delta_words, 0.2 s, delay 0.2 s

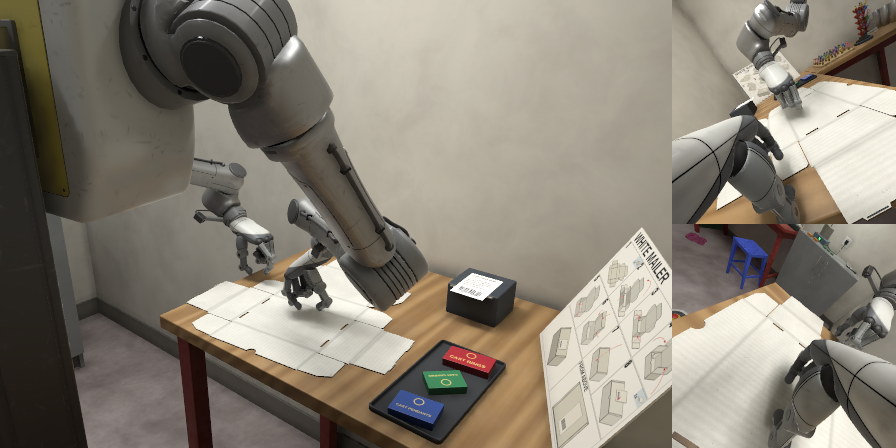R -55 592 1077, 18 98 -11, -84 21 50, 24, tips 15 23 122, 17 79 124, 6 47 80, -11 43 71. L -195 592 1260, 14 96 -23, -83 23 50, 24, tips 15 -23 122, 17 -78 123, 7 -47 80, -11 -44 71. Base. Camera 618, 0 34 94, 100 -1 0

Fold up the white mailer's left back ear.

R right 3 down 1 tipaway 0 open 1t500500500i500500500m500500500r500500500 L right 2 down 1 tipaway 0 open 1t500500500i499500501m500500500r500500500 B500500500
